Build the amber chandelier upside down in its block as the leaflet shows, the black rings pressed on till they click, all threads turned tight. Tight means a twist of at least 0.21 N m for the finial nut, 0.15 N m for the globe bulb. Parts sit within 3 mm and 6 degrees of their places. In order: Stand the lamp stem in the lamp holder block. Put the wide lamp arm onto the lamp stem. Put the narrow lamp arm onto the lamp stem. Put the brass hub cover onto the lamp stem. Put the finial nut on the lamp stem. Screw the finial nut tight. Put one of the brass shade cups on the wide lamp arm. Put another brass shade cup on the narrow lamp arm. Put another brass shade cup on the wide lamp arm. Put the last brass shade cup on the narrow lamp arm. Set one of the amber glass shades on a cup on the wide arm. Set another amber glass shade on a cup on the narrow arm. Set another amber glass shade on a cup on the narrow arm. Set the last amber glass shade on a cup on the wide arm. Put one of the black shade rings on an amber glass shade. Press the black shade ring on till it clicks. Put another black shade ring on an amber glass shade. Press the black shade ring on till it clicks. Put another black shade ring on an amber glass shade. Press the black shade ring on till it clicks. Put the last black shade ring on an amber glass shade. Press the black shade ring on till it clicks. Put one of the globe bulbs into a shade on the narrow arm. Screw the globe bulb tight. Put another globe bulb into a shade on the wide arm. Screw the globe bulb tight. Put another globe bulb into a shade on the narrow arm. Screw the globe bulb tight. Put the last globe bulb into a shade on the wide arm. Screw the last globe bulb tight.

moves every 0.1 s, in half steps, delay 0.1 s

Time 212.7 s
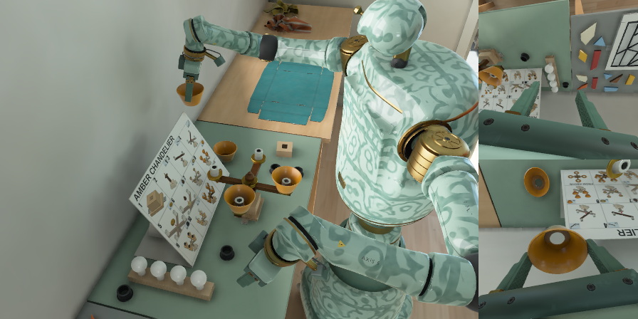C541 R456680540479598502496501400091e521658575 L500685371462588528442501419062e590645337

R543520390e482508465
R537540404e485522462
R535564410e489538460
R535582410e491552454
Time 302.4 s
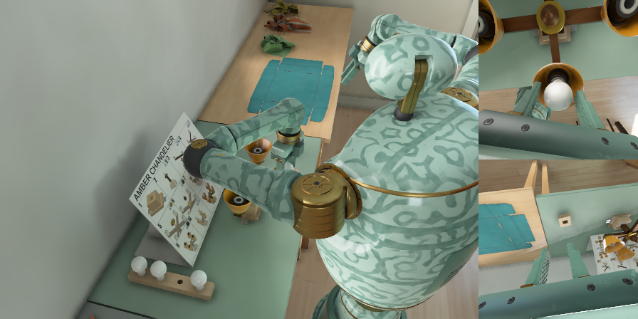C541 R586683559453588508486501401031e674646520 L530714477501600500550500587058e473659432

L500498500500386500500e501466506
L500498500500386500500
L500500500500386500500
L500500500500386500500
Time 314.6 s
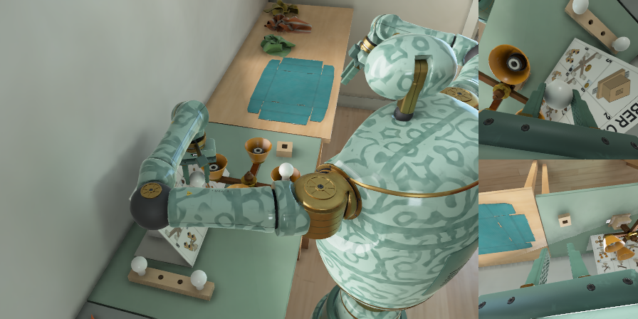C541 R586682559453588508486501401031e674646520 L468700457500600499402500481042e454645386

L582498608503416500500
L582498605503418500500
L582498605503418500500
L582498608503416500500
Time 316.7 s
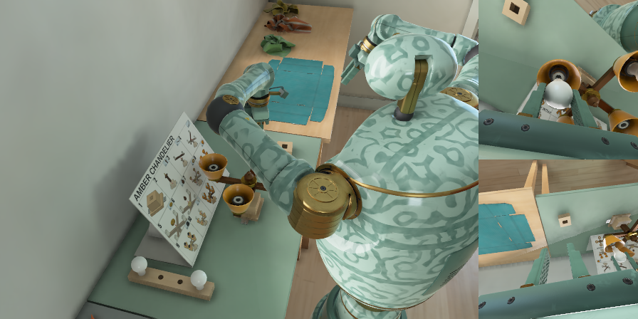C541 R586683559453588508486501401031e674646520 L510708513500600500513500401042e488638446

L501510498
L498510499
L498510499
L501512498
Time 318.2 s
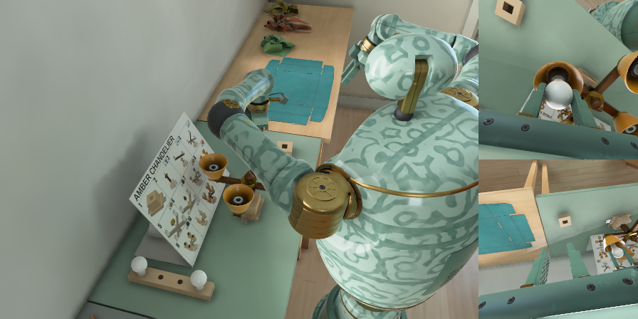C541 R586683559452588508486501401031e674646520 L511713513500600499500499400042e488642447

L498504499501620498500
L500504500501620498500
L500504500501620498500
L501504498501622498500
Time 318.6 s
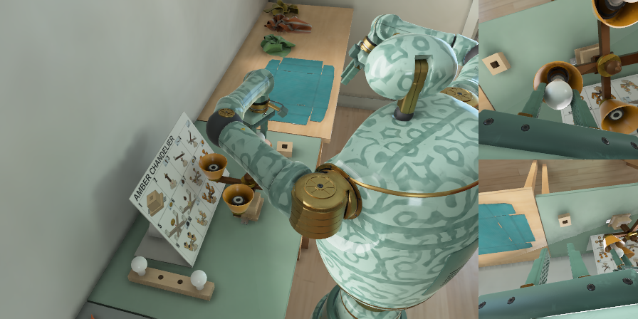C541 R586683559452588508486501401031e674646520 L511713513500600499424499435042e487648446

L501502498501620498500
L501504498501620498500
L501504498501620498500
L501504498498620499500
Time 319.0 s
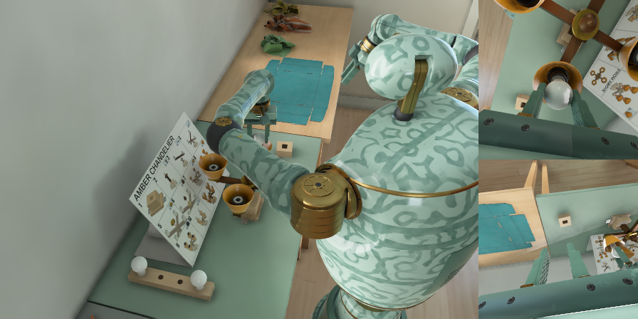C541 R586683559453588508486501401031e674646520 L511713513500600499401500517042e487654446

L501504498498622499500
L501502498498622499500
L501502496500620500500
L500502497500620500500
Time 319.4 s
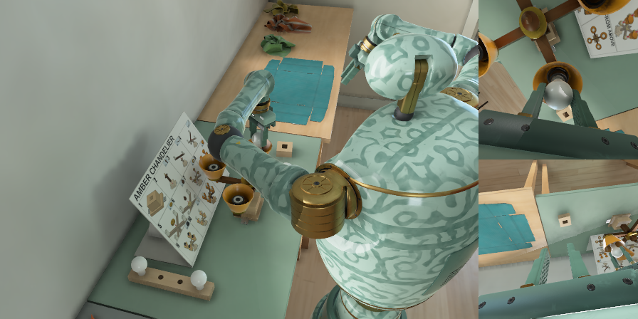C541 R586683559453588508486501401031e674646520 L511713514500600500451500587042e487659445

L500502497498620499500
L500502497499620502500
L500502497499620502500
L500502497499620502500
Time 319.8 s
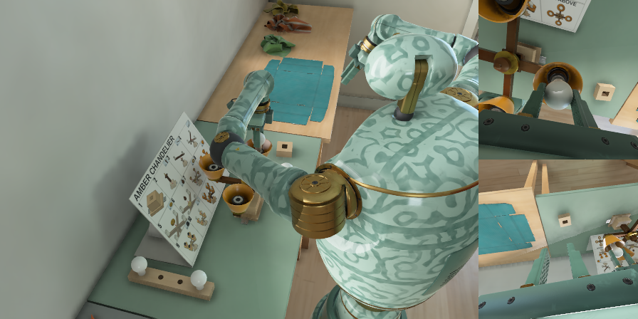C541 R586683559453588508486501401031e674646520 L511713513501600500535500594042e488664445

L500502497499622502500
L500502497499620502500
L497502497500620500500
L497502497500620500500
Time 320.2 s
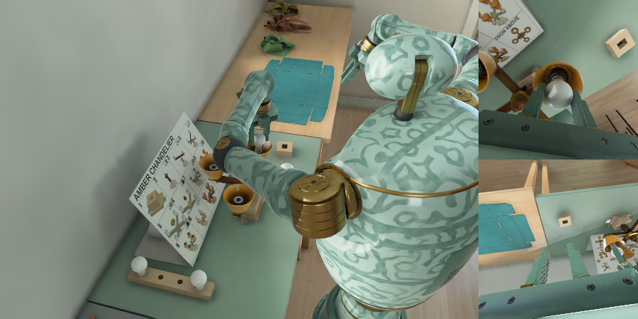C541 R586683559453588508486501401031e674646520 L511713513500600500594500533042e490668445

L498502499500620500500
L498504499502620501500
L498504499502614501500
L498502499502582501500
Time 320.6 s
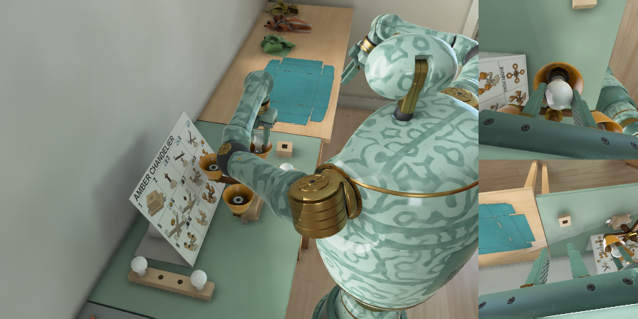C541 R586683559452588508486501401031e674646520 L511713513501600499586499448042e492672445

L498502499500544500516
L498502499500518500500
L500502500502506501500
hold
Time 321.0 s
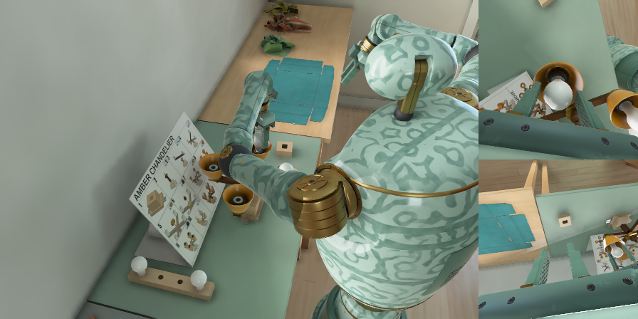C541 R586683559453588508486501401031e674646520 L511714513501600499558499419058e493673445

hold
hold
L500498497500450500500
L500498497500402500500
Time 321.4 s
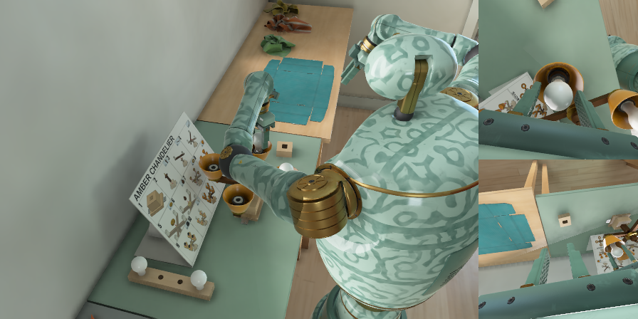C541 R586682559453588508486501401031e674646520 L511714513500600500558499418058e493674445

L501498498500382500500
L501500498500380500500
L501500498500380500500
L500498500500380500500
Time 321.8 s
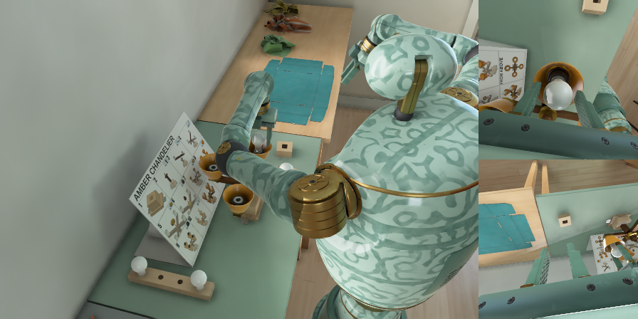C541 R586682559452588508486501401031e674646520 L511714513500600499599500483058e491670445

L500498500500380500500
L500498500500382500500
L500498500500382500500
L503498500500380500500
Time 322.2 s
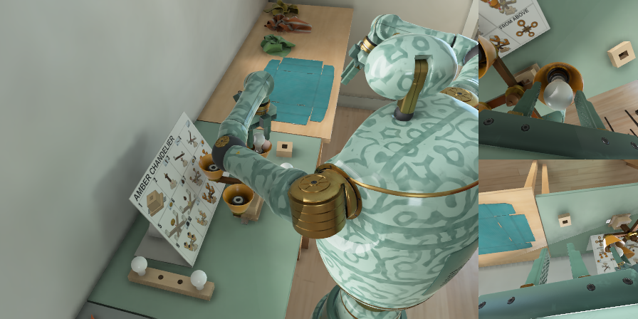C541 R586683559453588508486501401031e674646520 L511714513500600499576500566058e489666445

L501500498500380500500
L500500500500380500500
L500498500500380500500
L500498500500380500500
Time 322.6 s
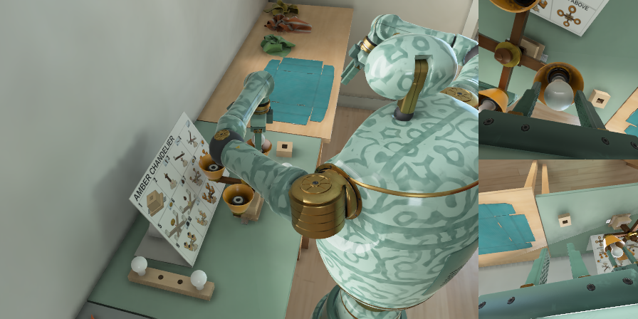C541 R586683559453588508486501401031e674646520 L511714513500600499498501600058e488661445

L500498500500380500500
L498500499500382500500
L498498499500380500500
L498498499500380500500
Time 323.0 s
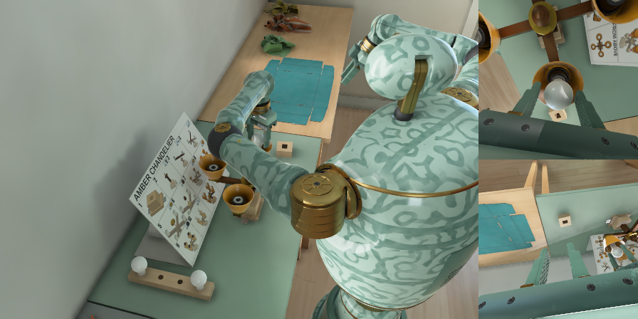C541 R586683559453588508486501401031e674646520 L511714514500600499422501562058e487657446

L500498500500380500500
L501500498500386500500
L501500498500420500500
L498498499500456500460
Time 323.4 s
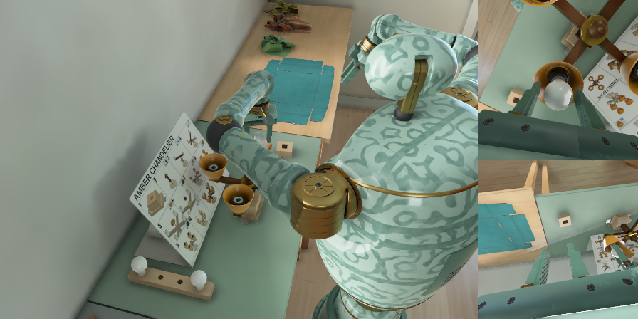C541 R586683559453588508486501401031e674646520 L511714513500600499402500480058e487652446

L498498499500482500460
L498498499500496500460
L501498498500500500490
L501498498500500500490
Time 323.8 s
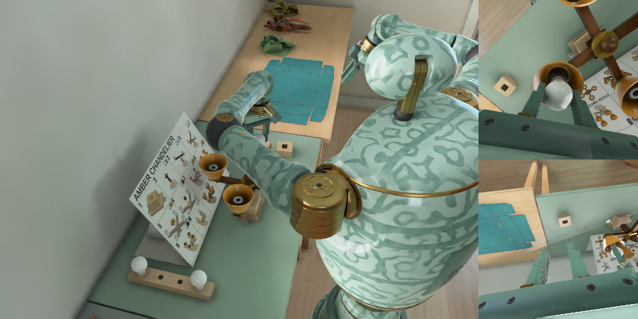C541 R586683559453588508486501401031e674646520 L510714513501600499408500461042e487651446

L501498498500502500490
hold
L500500500500500500500
hold
hold
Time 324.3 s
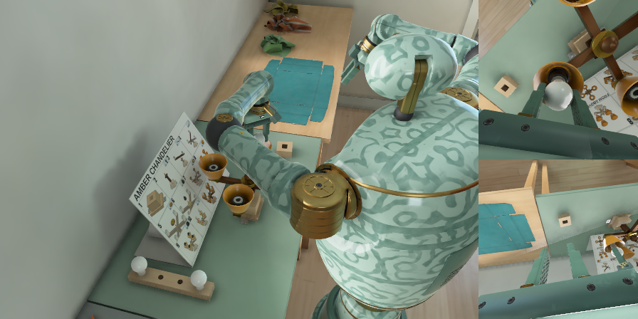C541 R586682559453588508486501401031e674646520 L511714513500600499408500461042e487651446

hold
L501498498500548500500
L501498498500598500500
L501500498500618500500
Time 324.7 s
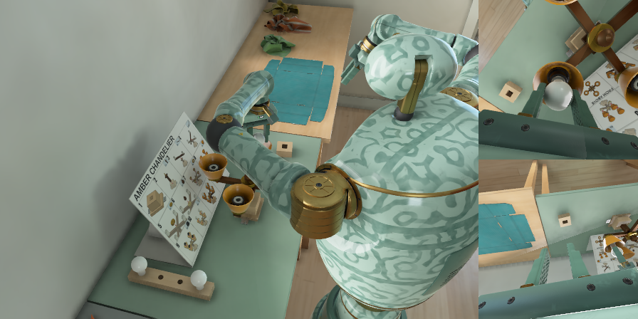C541 R586683559453588508486501401031e674646520 L511714513500600499401500483042e487651446

L501500498500620500500
L501500498500620500500
L501500498500620500500
L501500498500618500500
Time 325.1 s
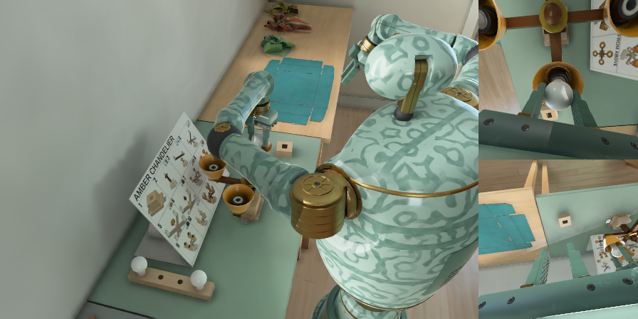C541 R586683559453588508486501401031e674646520 L511714513500600499425501566042e487657445

L501500498500618500500
L501500498500620500500
L501500498500620500500
L500500497500620500500
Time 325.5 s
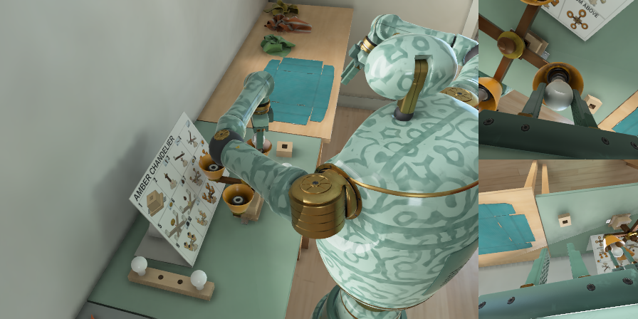C541 R586683559453588508486501401031e674646520 L511714513500600499502501600042e488662445

L500500497500618500500
L500500497500618500500
L501500498500620500500
L500500500500620500500
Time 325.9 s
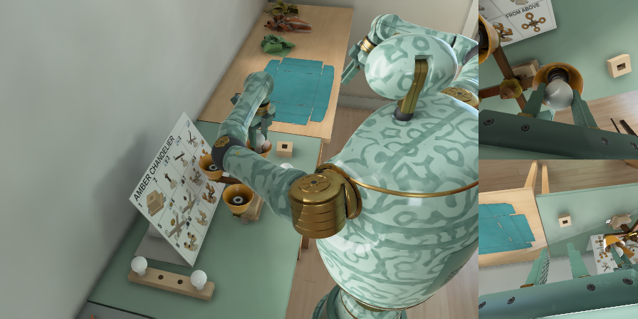C541 R586683559453588508486501401031e674646520 L511714513500600500578500563042e489666445

L500500500500620500500
L498500499500620500500
L500500497500620500500
L500500500500620500500
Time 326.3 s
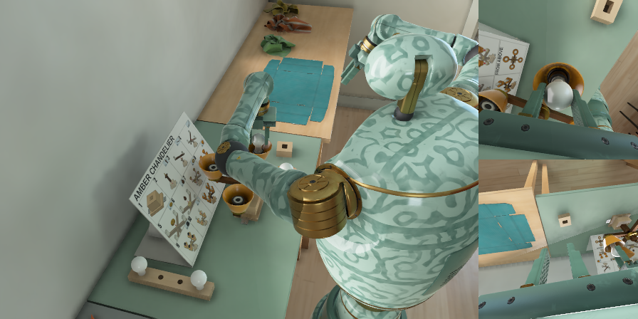C541 R586683559453588508486501401031e674646520 L511714513501600500598499479042e491670445

L500500500500614500500
L500500500500580500500
L500498497500544500516
L500498497500518500500
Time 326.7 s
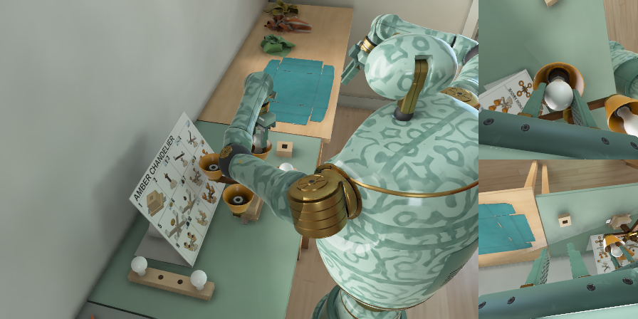C541 R586683559453588508486501401031e674646520 L511714513501600499562499422042e493673445

hold
L500500500
hold
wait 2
L501498498500450500500
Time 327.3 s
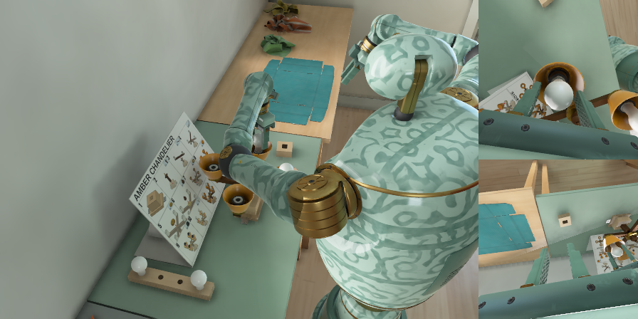C541 R586683559453588508486501401031e674646520 L511714513501600499559499419058e493673445

L501498498500402500500
L501500498500382500500
L501500498500380500500
L501498498500380500500
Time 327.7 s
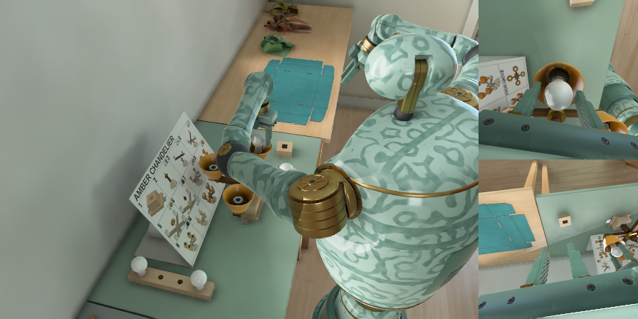C541 R586683559453588508486501401031e674646520 L511714513501600499593499463058e491671445

L500498500500380500500
L500498500500380500500
L500498500500380500500
L501498498500380500500
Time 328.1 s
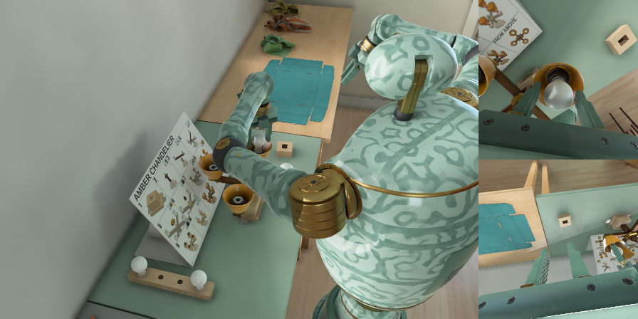C541 R586683559453588508486501401031e674646520 L511714513501600499587500548058e489667445

L501498498500382500500
L500500500500382500500
L500500500500380500500
L500500500500380500500
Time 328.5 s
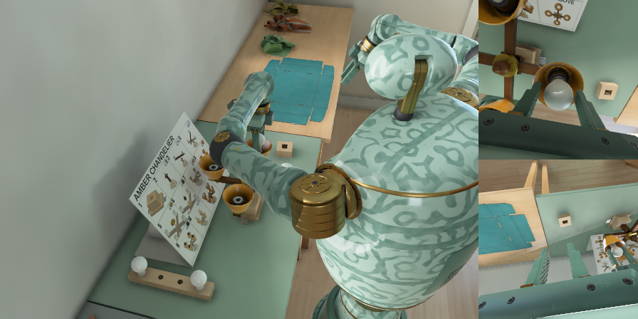C541 R586682559453588508486501401031e674646520 L511714513500600500519500598058e488663445

L500498500500378500500
L500498500500380500500
L498498499500380500500
L498498499500380500500
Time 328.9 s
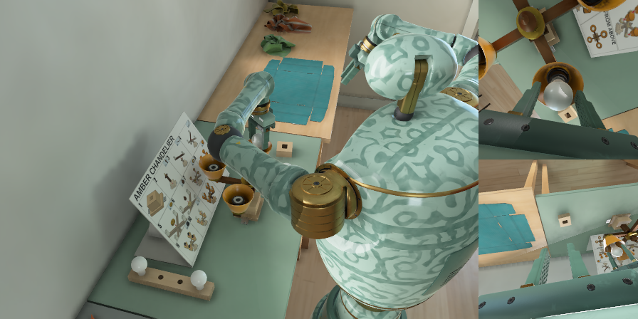C541 R586683559453588508486501401031e674646520 L511714513500600499435501576058e487658445

L498498499500380500500
L500498500500380500500
L501500498501388498500
L501500498501420498500
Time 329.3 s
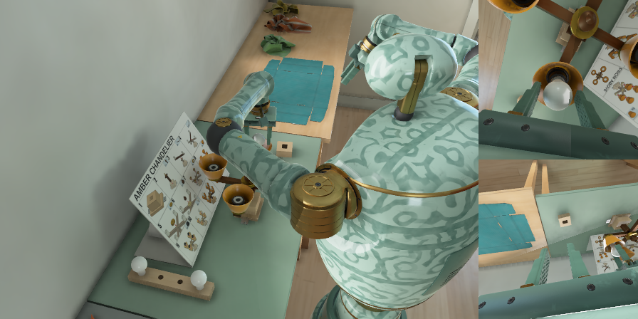C541 R586683559453588508486501401031e674646520 L511714513500600499400500499058e487653446

L498498499500456500460
L500498500500482500460
L501500498500496500460
L501500498500500500490
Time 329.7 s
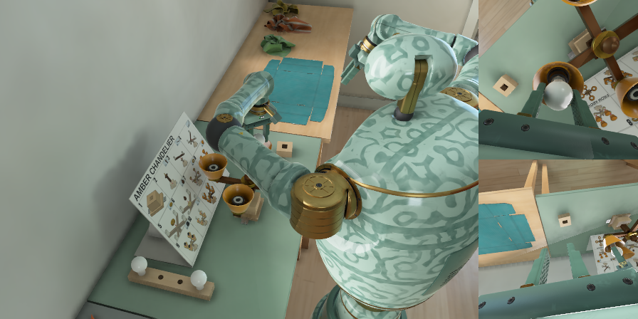C541 R586683559453588508486501401031e674646520 L511714514500600499409500459043e487651446

L501500498500500500490
L498500499500500500490
hold
hold
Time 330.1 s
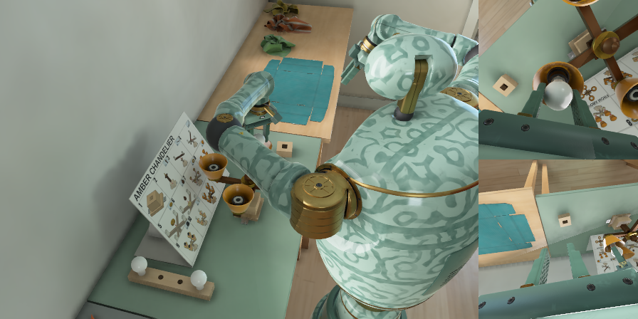C541 R586683559453588508486501401031e674646520 L511714513500600499409500459043e487651446

hold
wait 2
L501500498500550500500
L501500498500598500500
L501500498500620500500
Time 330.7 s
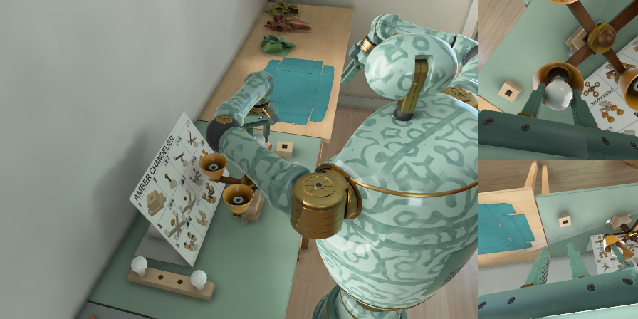C541 R586683559452588508486501401031e674646520 L511714513500600500402500482043e487652446

L501500498500620500500
L501500498500620500500
L501500498500620500500
L501500498500620500500
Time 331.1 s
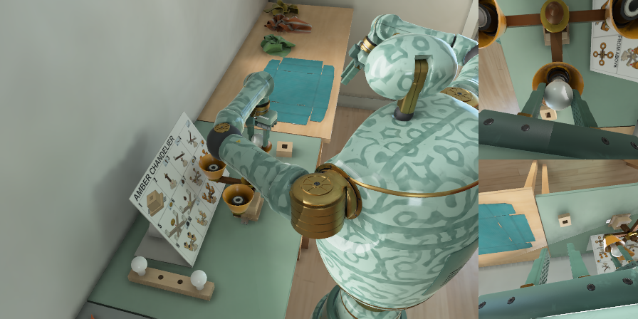C541 R586683559453588508486501401031e674646520 L511714513501600500423501564043e487657445

L501500498499620502500
L501500498499620502500
L500500497500620500500
L500500497500620500500
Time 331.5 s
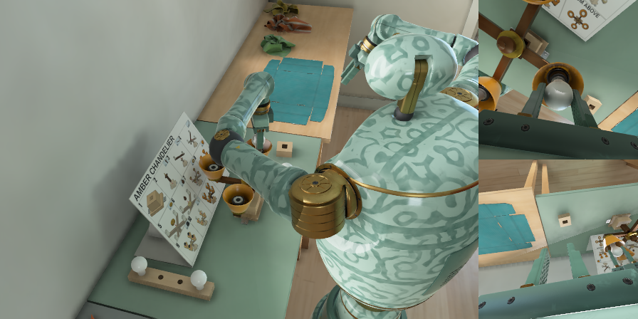C541 R586683559453588508486501401031e674646520 L511715513500600499501501600043e488662445

L500500497500620500500
L501500498500620500500
L501500498500620500500
L500500497499620502500
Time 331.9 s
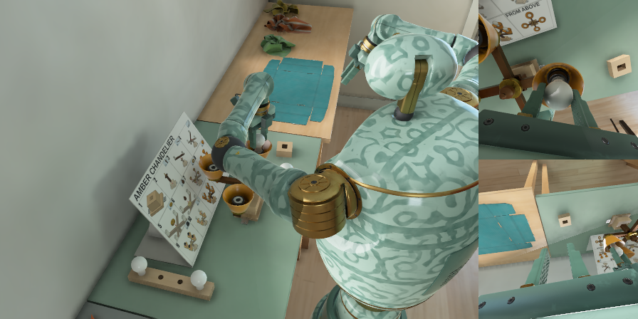C541 R586683559453588508486501401031e674646520 L511715513501600500578500563043e489667445

L498500499500620500500
L498500499500620500500
L500500500500620500500
L500500500500620500500
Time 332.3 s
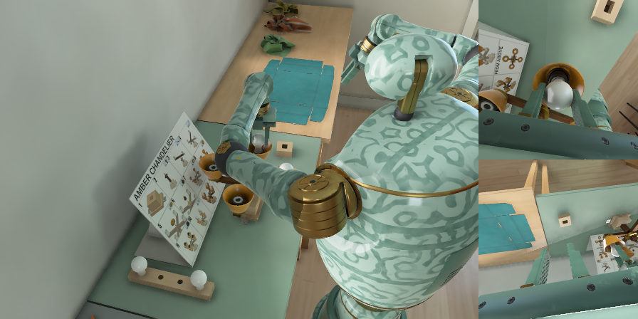C541 R586682559453588508486501401031e674646520 L511715513501600499598499480043e491670445

L500500500500614500500
L500500500500582500500
L501500498500544500515
hold
